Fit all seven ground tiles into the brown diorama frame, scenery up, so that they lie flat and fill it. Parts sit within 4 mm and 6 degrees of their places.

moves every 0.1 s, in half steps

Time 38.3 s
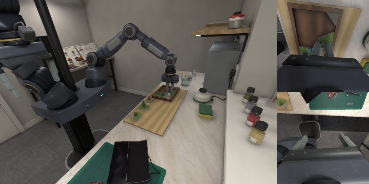C528 R417536336500600500457500410110e347471371 L549610446500600500584500446018e490506470

hold
hold
hold
hold
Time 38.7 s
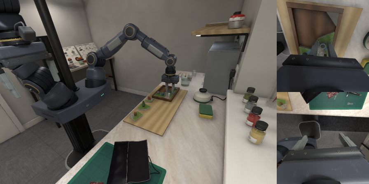C528 R417536336500600500457500410110e347471371 L549610446500600500584500446031e490507470

hold
L498484500
L498460500
L487442491
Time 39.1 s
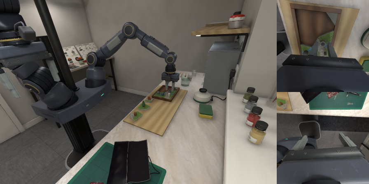C528 R417536336500600500457500410110e347471371 L549605445500600500584500446031e489505470

L472438478
L451454457500504500500e471460494
L429478439500506500500
L414494426500508500500
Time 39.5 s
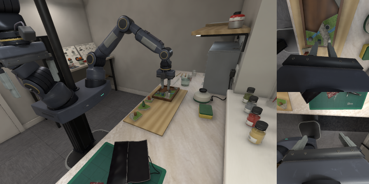C528 R417536336500600500457500410110e347471371 L537598435500600500582500443031e482496469

L408500420500508500500
L406500417500508502500
L406500417500508502500
L408502420500508500500
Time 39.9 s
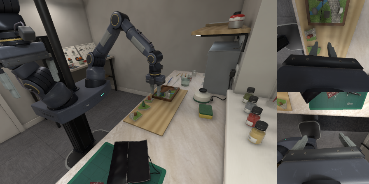C528 R417536336500600500457500410110e347471371 L520598419500600500579500439031e474490460

L404502417498508500500
L406502421498508500500
L406502419500508500500
L410502422500506500500e468500452
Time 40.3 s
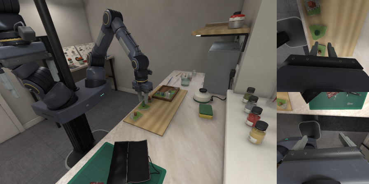C528 R417536336500600500457500410110e347471371 L497599399500600500575500434031e466488449

L423500433500506500500
L442500452
L466500472
L483500489498502502500
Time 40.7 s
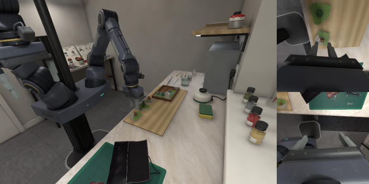C528 R417536336500600500457500410110e347471371 L487599390500600500574500432031e461488442

hold
hold
hold
L498510502
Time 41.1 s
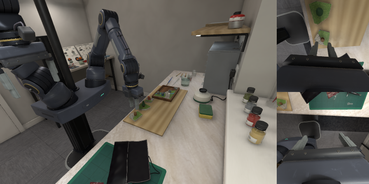C528 R417536336500600500457500410110e347471371 L487599389500600500573500432031e461488442

L498524502
L498538502500500498500
L498546504
L498542502
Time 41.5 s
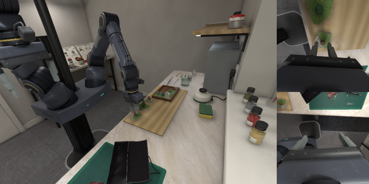C528 R417536336500600500457500410110e347471371 L486608389500600500573500432031e462492439

L500532502
L500518502
L500510502
L500504502
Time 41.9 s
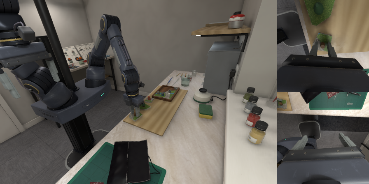C528 R417536336500600500457500410110e347471371 L486612389500600500573500432031e463494436

hold
hold
hold
L498498502500502500469
hold
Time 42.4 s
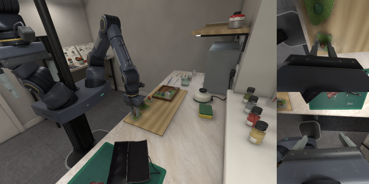C528 R417536336500600500457500410110e347471371 L486612389500600500573500431031e464495436

L500498502500500500500
L500498502
hold
hold
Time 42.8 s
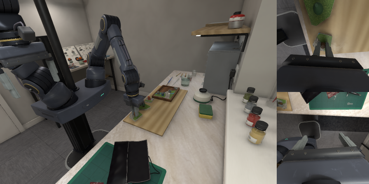C528 R417536336500600500457500410110e347471371 L486612389500600500573500431015e464495436

L500494504500502500500
L503488508500508500500
L513470519500522502500
L525446534500540502500
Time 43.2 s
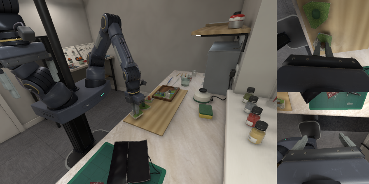C528 R417536336500600500457500410110e347471371 L489607392500600500564501423015e464493439

L538430549500558500500
L544426559500572500500
L547440565500578500500
L551460567500582500500
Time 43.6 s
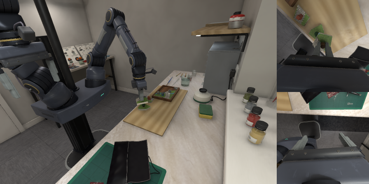C528 R417536336500600500457500410110e347471371 L498594404500600500515500401015e469486456

L551482565500582500500
L549494563500580500500
L549498567500582500500e533516562
L551500567500582500500
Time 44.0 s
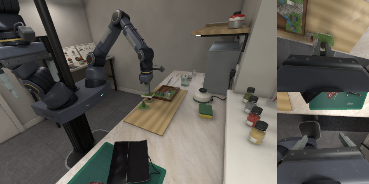C528 R417536336500600500457500410110e347471371 L508592416500600500463500407015e475487470

L551498565500580500500
L549498565500582500500
L549498565500582500500
L549498565500582500500
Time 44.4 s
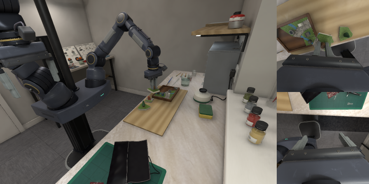C528 R417536336500600500457500410110e347471371 L520592432499600500413499450015e479491482

L551498565500582498500
L551500565500584498500
L549504563500580500500
L549514565500582500500
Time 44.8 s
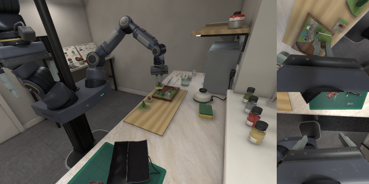C528 R417536336500600500457500410110e347471371 L531593446499600500400499510015e482495492

L544532559500576500500
L540552553500566498500
L529554538500550498500e526548526
L516540523500530500500e519536517
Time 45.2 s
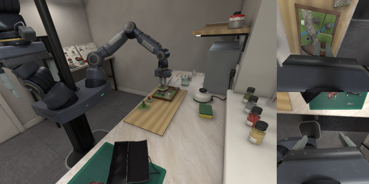C528 R417536337500600500457500410110e347471371 L539603455499600500414499551015e488504499

L507522512500514500500
L500506504500506498500
L498500500
hold
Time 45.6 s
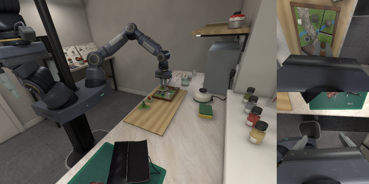C528 R417536336500600500457500410110e347471371 L540605456500600500416500555015e489507500

hold
hold
hold
L498498498
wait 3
L496502502
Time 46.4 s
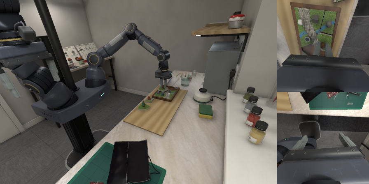C528 R417536336500600500457500410110e347471371 L540605456500600500416500555015e489507500

L496506506
L498508506
L498508502
L498508500
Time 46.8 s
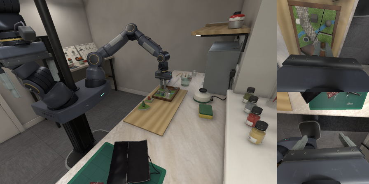C528 R417536337500600500457500410110e347471371 L539607457500600500416500555015e489507500

L498510500500502500500
L498508498
L496506498500500500500
L496504498
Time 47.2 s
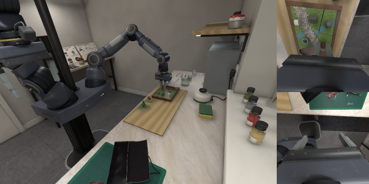C528 R417536336500600500457500410110e347471371 L539609456500600500417500555015e490508500

L496504500
hold
L498500500
hold
hold
L498500500500500500511
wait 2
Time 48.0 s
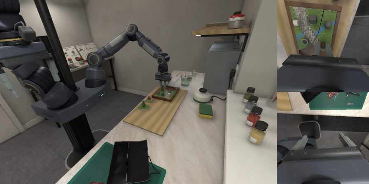C528 R417536337500600500457500410110e347471371 L539610456500600500416500555015e490509500

hold
hold
hold
L498486500
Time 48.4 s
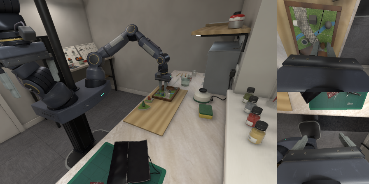C528 R417536336500600500457500410110e347471371 L539610456500600500416500555026e490509500

L498466500
L498450500500498500500
L494446496500492500500
L485458489500478500500
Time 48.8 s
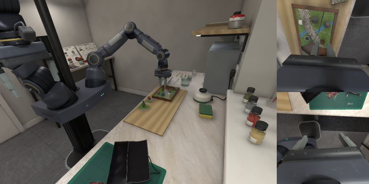C528 R417536337500600500457500410110e347471371 L538601456500600500415500553026e487504500

L474480478500460500500
L466496470500442500500
L459498461500426500500
L455498459500422500500
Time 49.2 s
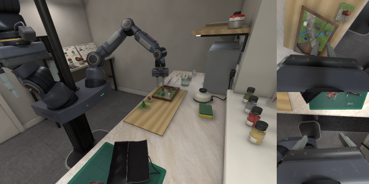C528 R417536336500600500457500410110e347471371 L533599451500600500402500522026e484498496

L451498457500420500500
L451498457500418500500
L453498459500418500500
L453498459500418500500e485482465
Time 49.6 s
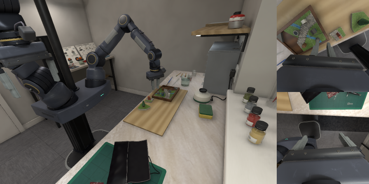C528 R417536336500600500457500410110e347471371 L522599440500600500410500456026e481493487

L453498459500418500500
L455498461500422500500
L461498465500432500500
L470500476500450500500
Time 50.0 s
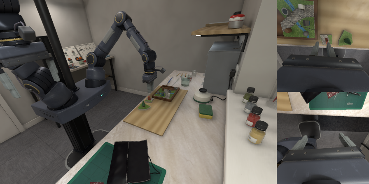C528 R417536336500600500457500410110e347471371 L513599432500600500448501415026e477489479

L481500485498470500500
L492498495498486500500
hold
hold
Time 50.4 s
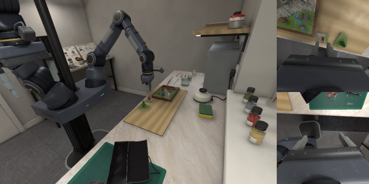C528 R417536336500600500457500410110e347471371 L510599430500600500461500408026e476488477

L498512500
L498526500500500502500
L498538502
L498544502
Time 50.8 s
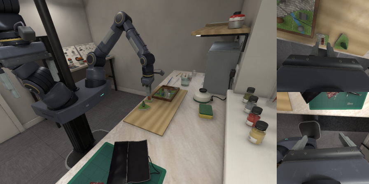C528 R417536336500600500457500410110e347471371 L510604430499600500461500408026e478490475

L498540502
L498532502
L498520502
L498510500
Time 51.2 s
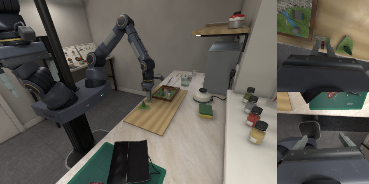C528 R417536336500600500457500410110e347471371 L510611430499600500461500408026e481494473

hold
hold
L500500502
hold
hold
L498498500
L498498500500500500474
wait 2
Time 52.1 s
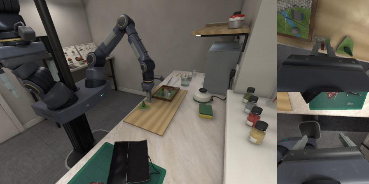C528 R417536336500600500457500410110e347471371 L510612429499600500461500408026e482494472

hold
hold
hold
hold
hold
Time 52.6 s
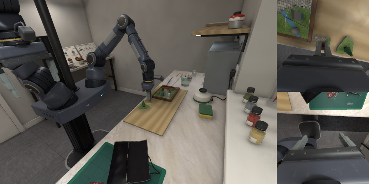C528 R417536336500600500457500410110e347471371 L510612429499600500461500408009e482494472

L500482504500504500500
L505452508502508498500
L515432517500520498500
L526426532500540500500
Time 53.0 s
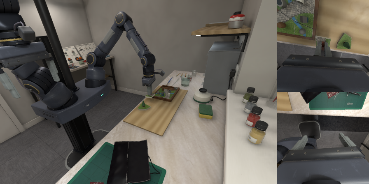C528 R417536336500600500457500410110e347471371 L512603431500600500454500411009e478490477

L541442547500560500500
L552472556500572500500
L557494562500578500500
L557500564500580500500
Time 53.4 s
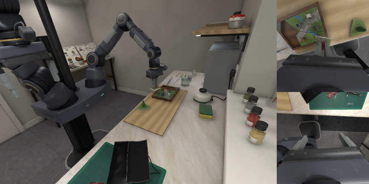C528 R417536336500600500457500410110e347471371 L524596444500600500413500451009e479491488

L557498564500584500500
L555498562500582500500
L557498562500582498500e517534547
L555498562500580498500
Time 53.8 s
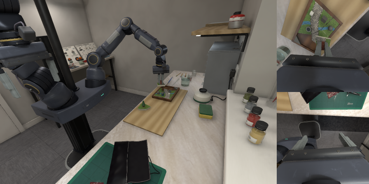C528 R417536336500600500457500410110e347471371 L536596458500600500401500510009e483497498

L552508560500576500500
L546526551500566500500
L535540538500550498500
L518542523500530498500
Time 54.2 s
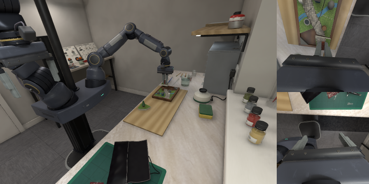C528 R417536337500600500457500410110e347471371 L545602468500600500414500551009e487506505

L507530510502514498500
L502514504502506500500
L498502500500502500500
hold
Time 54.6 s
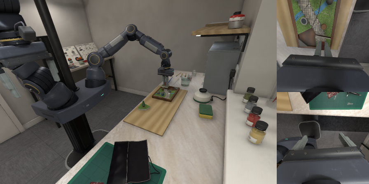C528 R417536337500600500457500410110e347471371 L546605468500600500416500555009e488509505

hold
L498502500500498500500
L498506500
L498508500
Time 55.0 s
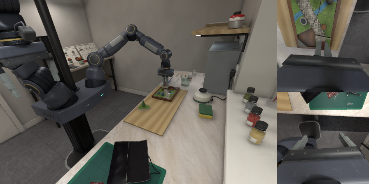C528 R417536337500600500457500410110e347471371 L546607468500600500416500554009e488509505

L498508500
L498510500
L498510500
L496508502
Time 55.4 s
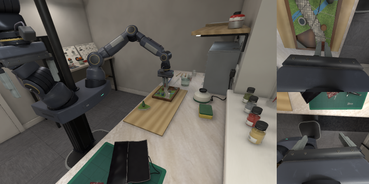C528 R417536337500600500457500410110e347471371 L546609468500600500416500554009e489510505

L496506502
L496504502
L498504502
hold
hold
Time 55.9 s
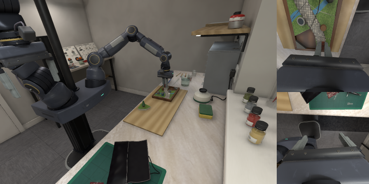C528 R417536336500600500457500410110e347471371 L546610468500600500416500554009e489510505

L498502502500500500526
hold
hold
hold
hold
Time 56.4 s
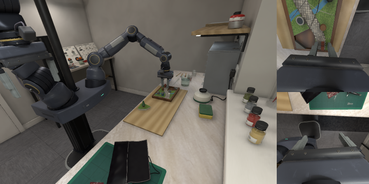C528 R417536337500600500457500410110e347471371 L546610469500600501416500554035e489511505

hold
L498492498
L498482498
L498466498
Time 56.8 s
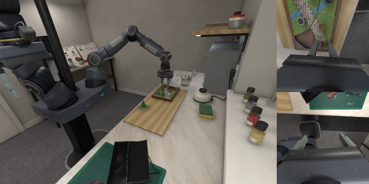C528 R417536337500600500457500410110e347471371 L545609469500600500416500554035e489510505

L498450498
L489450489498498500500
L476464474
L456480449500496500500
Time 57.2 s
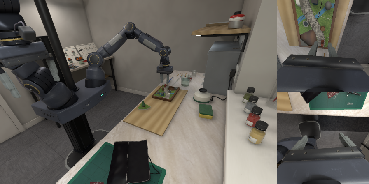C528 R417536337500600500457500410110e347471371 L544601467500600500416500554035e486504505

L438490422500492500500
L425498407500492500500e495478464
L421498399500492500500e497482458
L419498400500492500500
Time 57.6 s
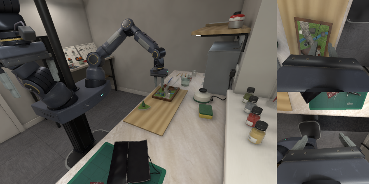C528 R417536336500600500457500410110e347471371 L529599447500600500413500549035e484499497

L417498400500490500500
L417500400500490500500
L419500400500492500500
L423500403500492500500
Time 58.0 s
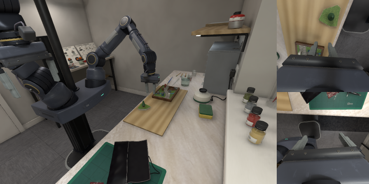C528 R417536336500600500457500410110e347471371 L511599425501600500410500543035e484496483

L432498417500492500500
L447498436498494502500
L469498464
L485498485
